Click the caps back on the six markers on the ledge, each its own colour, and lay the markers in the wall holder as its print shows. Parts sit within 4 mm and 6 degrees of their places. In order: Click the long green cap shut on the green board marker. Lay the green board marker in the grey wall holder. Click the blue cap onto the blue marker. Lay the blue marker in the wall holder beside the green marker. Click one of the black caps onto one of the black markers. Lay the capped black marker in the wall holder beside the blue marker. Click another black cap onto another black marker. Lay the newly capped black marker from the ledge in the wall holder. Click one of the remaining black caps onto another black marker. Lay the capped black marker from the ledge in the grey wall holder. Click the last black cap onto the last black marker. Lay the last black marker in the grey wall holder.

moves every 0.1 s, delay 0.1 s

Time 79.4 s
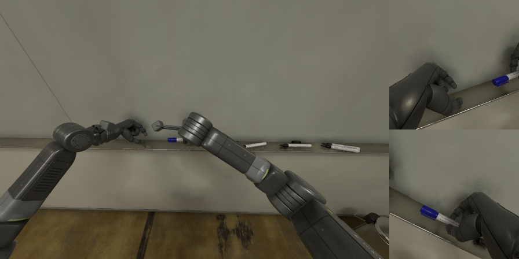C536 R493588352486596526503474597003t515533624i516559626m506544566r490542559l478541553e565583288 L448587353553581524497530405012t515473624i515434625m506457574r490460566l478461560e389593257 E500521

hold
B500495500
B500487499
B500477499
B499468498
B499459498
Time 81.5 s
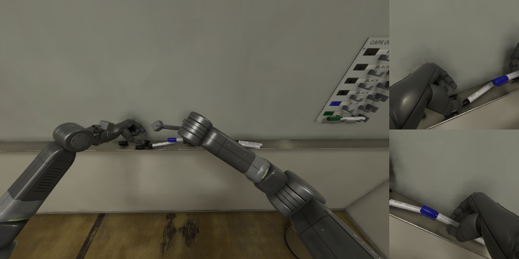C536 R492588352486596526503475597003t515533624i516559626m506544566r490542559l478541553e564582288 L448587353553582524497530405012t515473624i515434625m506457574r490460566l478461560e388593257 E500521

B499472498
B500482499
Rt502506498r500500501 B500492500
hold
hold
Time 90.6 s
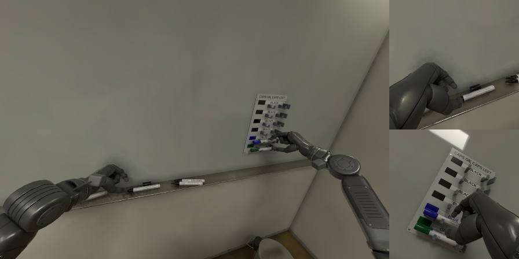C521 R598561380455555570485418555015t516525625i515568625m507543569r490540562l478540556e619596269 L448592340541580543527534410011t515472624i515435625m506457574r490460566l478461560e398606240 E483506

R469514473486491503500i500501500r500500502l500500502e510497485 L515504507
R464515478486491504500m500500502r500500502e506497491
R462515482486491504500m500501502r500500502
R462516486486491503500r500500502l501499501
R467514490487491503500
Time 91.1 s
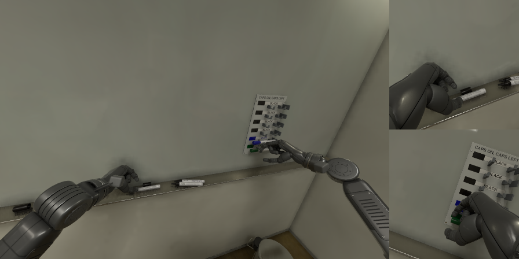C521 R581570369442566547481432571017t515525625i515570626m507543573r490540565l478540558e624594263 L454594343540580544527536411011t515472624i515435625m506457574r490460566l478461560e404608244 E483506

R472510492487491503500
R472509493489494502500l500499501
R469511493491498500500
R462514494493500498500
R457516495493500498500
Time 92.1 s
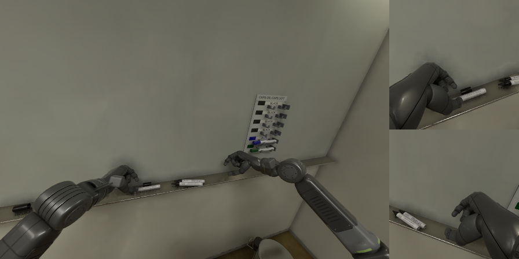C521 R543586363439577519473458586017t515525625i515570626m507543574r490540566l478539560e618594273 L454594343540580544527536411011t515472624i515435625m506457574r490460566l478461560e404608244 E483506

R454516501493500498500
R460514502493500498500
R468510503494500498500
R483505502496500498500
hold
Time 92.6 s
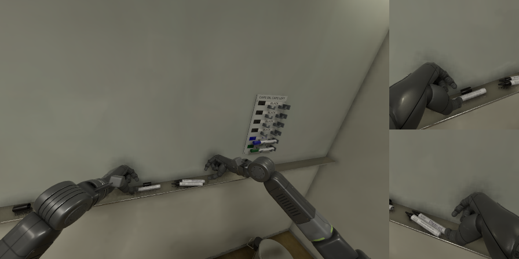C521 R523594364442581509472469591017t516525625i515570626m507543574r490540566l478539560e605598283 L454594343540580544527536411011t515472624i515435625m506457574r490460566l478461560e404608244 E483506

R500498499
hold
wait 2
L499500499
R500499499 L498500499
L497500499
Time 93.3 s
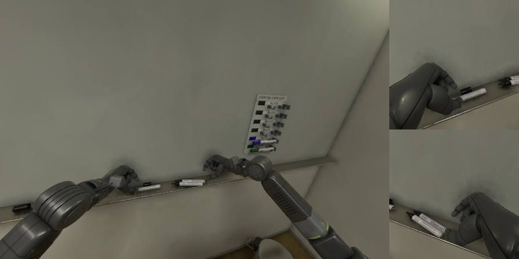C521 R523594364442581509471470591017t516525625i515570626m507543574r490540566l478539560e604598285 L454594343541580544527536411011t515472624i515435625m506457574r490460566l478461560e404608244 E483506

R500499500
hold
hold
hold
B500503500
B500510500
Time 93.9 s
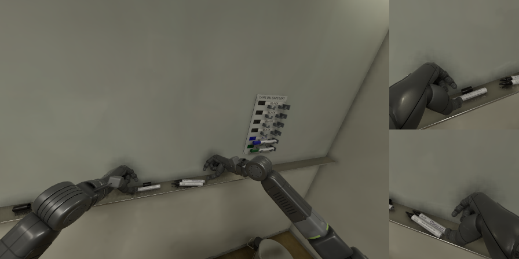C521 R523594365442581509471470591017t516525625i515570626m507543574r490540566l478539560e604598285 L453594343541580544527536411011t515472624i515435625m506457574r490460566l478461560e404608244 E483506

B500521500
B500531499
B500541499
R498498498 B500549499
B500557500
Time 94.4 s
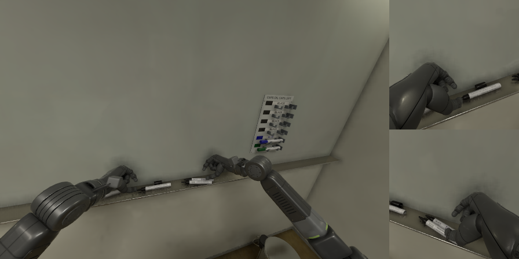C521 R522594364442581509471470591017t516525625i515570626m507543574r490540566l478539560e605598285 L453594343540580544527535411011t515472624i515435625m506457574r490460566l478461560e405608244 E483506

B500563499
B499567499
B499571499
B500572499
B500572499
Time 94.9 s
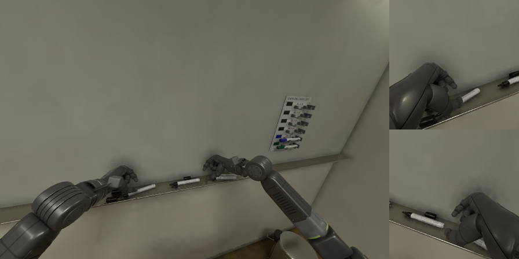C521 R523594364442581509471470591017t516525625i515570626m507543574r490540566l478539560e607598286 L453594343540580544527536411011t515472624i515435625m506457574r490460566l478461560e407608245 E483506

B500569499
B500566499
B500562499
B500555499
B500548499
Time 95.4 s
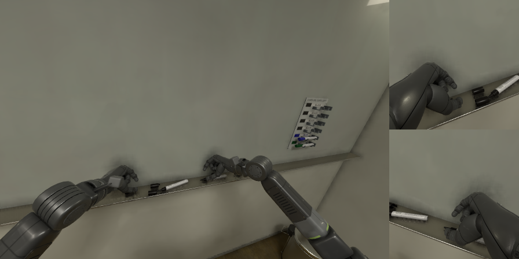C521 R523594365443581509471470591017t516525625i515570626m507543574r490540566l478539560e607598285 L454594343541580544527536411011t515472624i515435625m506457574r490460566l478461560e407608245 E483506

B500539499
B500529500
R502499500500500501500 B500519500
hold
hold
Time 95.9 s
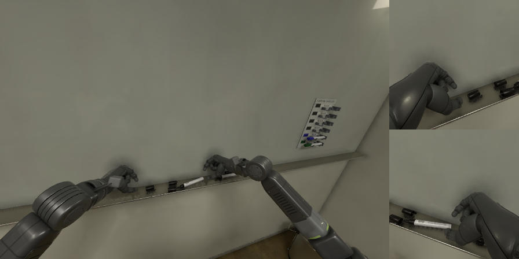C521 R523594365442581509471470591017t516525625i515570626m507543574r490540566l478539560e605598285 L454594343541580544527536411011t515472624i515435625m506457574r490460566l478461560e405608244 E483506

R502499499
hold
hold
hold
hold
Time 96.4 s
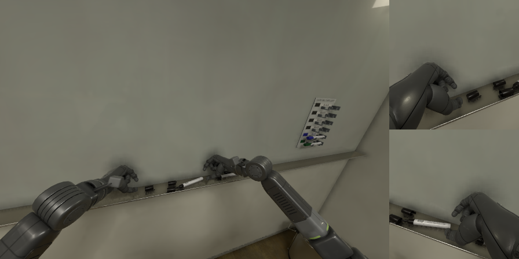C521 R523594365442581509472470591017t516525625i515570626m507543574r490540566l478539560e604598284 L453594343541580544527536411011t515472624i515435625m506457574r490460566l478461560e404608244 E483506

R500499499
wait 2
R484501496497498499500t500505500i500495500 L510501504495497498500
R469505494494495497500t500505499i500496499r500501499l501500499 L521504508490495496500
R460510493492493496500t500502500i500498500r500501500l501500500 L527507511488494495500
R464512494492494496500t500502500i500498500 L523510510488494495500
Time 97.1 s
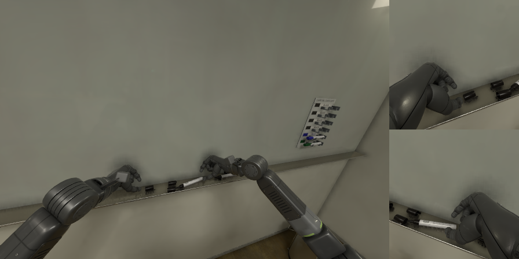C521 R517596364443582504468474591012t516528624i515566625m507543574r490540566l479539560e600599287 L457595345541582540531529409011t515472624i515435625m506457574r490460566l478461560e407607248 E483506

R477512495495496498500t500505499i501494499m500500499r500500499l500501499 L515511505492496497500
R491511497498499499500t499500500i500499500m499500501r500499500l500501500 L506510501497498499500
R499510499t500504499i500496499m499501501r500500499l500500499 L500510499
R500509499499500500500t499498501i499502501m500501502r500500501l500500501 L499508499
R500506498495500498500 L499504498498500499500
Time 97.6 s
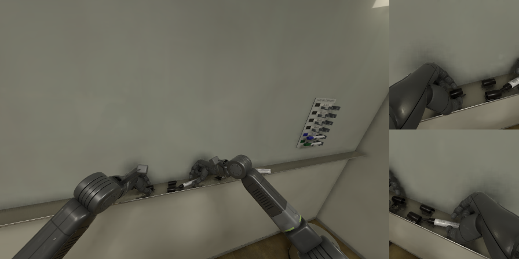C521 R508602361446584494462482591007t515531624i516563625m506543573r490540566l479539559e593600291 L464601347543584533538517409011t515472624i515435625m506457574r490460566l478461560e415608253 E483506

R499504498490500496500m500501502 L499501498496500498500
R499501498488500495500t500499500 L500498496493500497500
R498502498488500495500 L501498494492500497500
R499501498492499496500m500501501 L502498492491500497500
L502498493492500497500
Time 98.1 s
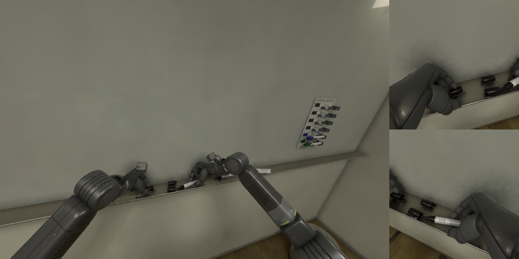C521 R508604360450585482462497593009t515530624i515565626m506544575r490540567l479539560e590598294 L464602346546585527538508408011t515472624i515434625m506457574r490460566l478461560e415607254 E483506

R499500500498499499500 L500494497495500498500i500501500
L499492500498500499500
Rt500497500 L497497504
Rm500500499 L496505507
L497508506501500500500
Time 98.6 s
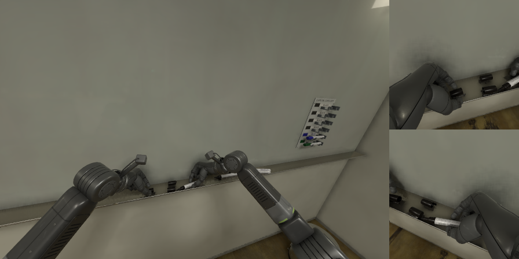C521 R508605360452585481463500593008t515531624i515565626m506544575r490540567l479539560e589597294 L464600345548585520538500408011t515472624i515435625m506457574r490460566l478461560e416604256 E483506

L499506502502500500500
Rt500496501m499500499 L499506499
R499500500t499496501 L499506498500500500500
L499504498
Rm500499500
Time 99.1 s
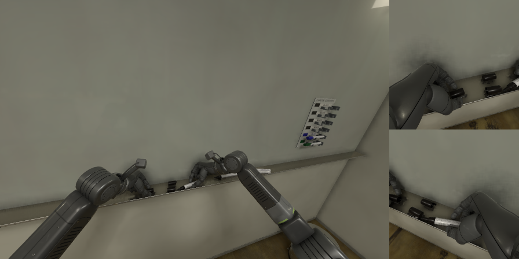C521 R508605360451585481463500593009t515531624i515564626m506544574r490540567l479539560e589597294 L464604346548585521538501408010t515471624i515435625m506457574r490460566l478461560e416606255 E483506

hold
Rt499495502
Lt500502501
Rt500502501i501494500 Lt499497500i500505500
Rt500505500 Lt499496500
Rt500506500i501493500 Lt499495500i500506500
Ri500495500 Lt499499500i500502500
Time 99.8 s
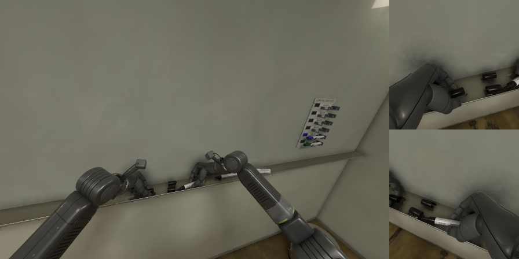C521 R508605360451585481463500593005t515532625i516560626m506543574r490540567l479539560e589597295 L464605346548585521538501408007t516469624i515438626m506457574r490460566l478461560e416606255 E483506

Rt500505498i501494498r500500499l500500499 Lt500496498i501506498m500500499r500500499l501500499
Rt500509497i501490496m500500497r500500497l500500498 Lt500491497i502510496m500500497r500500497l501500497
Rt500513495i502487494l501500497 Lt500488496i502512496
Ri502488496m501500497r500500497 Li501510497m500500497r500500497l501500497
R499498500t501514496i502488496m501500497r500500497l501501497 L500499499i501509497m500500497r500500497l501500497
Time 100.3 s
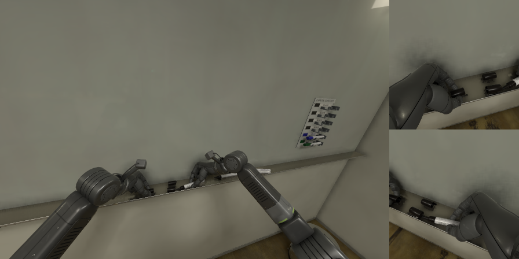C521 R508605360451585480463500593003t516533625i516558625m506544572r490540564l479539558e589597295 L464605346548585521538501408005t516469624i516441625m506457572r490460564l479461557e416606255 E483506

R499496500m500500497r500500497 L500496499t500489497m500500497r500500497
R500491500t501513496m500500497r500500497l500500498 L500491499t500491498i501508497m500500497r500500497l500500498
R500484499m500500497r500500497l500500498 L500484498t501495499i501505499m500500497r500500497l500500498
R500481498503500501500 L500482497504501501500t501496499i501503499m500500497r500499498l500499499e495493502
R501483497510502503500m500500497r500501497l500501498 L500484496510503504500t501495499
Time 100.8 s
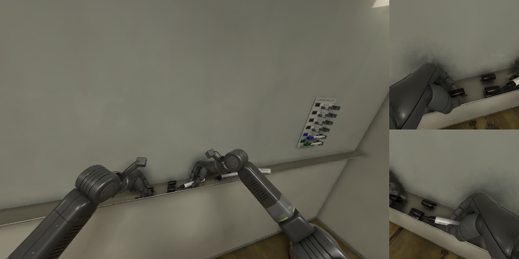C521 R508602360452585480463501593002t515534625i516558626m507544568r490540560l479540554e589596295 L464602346548585521538501408005t515468624i516440625m507456568r490460560l479461554e416605255 E483506

R502486495515505505500 L499488495515505506500i500504499r499498500l500499500
R503487494518505507500m500500497l500501498 L500487494517506506500
R502489495515504506500 L500490495513505504500
Rm500501498r499501499 L500495497507502502500
L499498499
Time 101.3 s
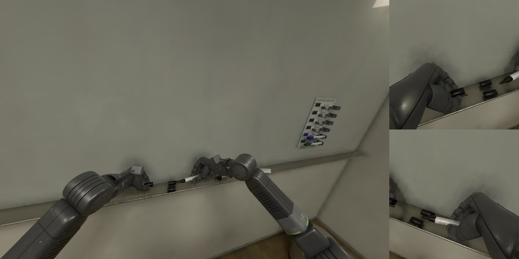C521 R509595359444583503469476592002t515534625i516558626m507544564r490541557l478541552e596600289 L464595344543583536530524408005t516468624i515439626m507456566r490458559l479460553e412607252 E483506

R499499499 L499499499500500500500
Rr500502499
Lm500500501l500500501
hold
L500499499
hold
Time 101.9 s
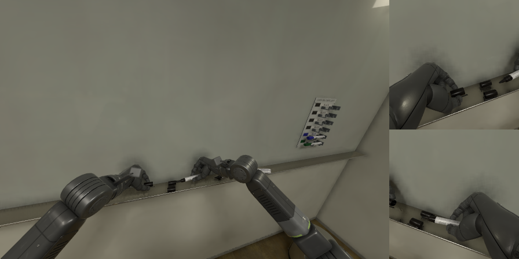C521 R509595359444582504470475592003t515534625i516558626m507545563r490543556l478541551e596600289 L464595344543582537530526408005t516468624i515439626m507456566r490458559l478460554e411607251 E483506

L501499500
hold
hold
hold
R487495493498500499500 L491497495498500499500
R473493486496500499500 L482496491496500499500
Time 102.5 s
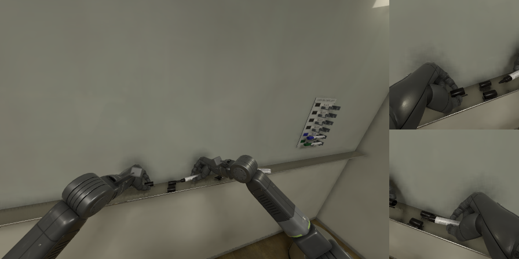C521 R509595359444582504470475592003t515534625i516558626m507545563r490543556l478541551e596600289 L464595345543582537530526408005t516468624i515439626m507456566r490458559l478460554e412607251 E483506

R458492481495500498500 L473496489495500498500
R452496481495500498500 L469498489495500498500
R449497482495500498500 L468500489495500498500
R448500483495500498500 L468501489495500498500
R449501484495500498500e458496512 L468502490495500498500
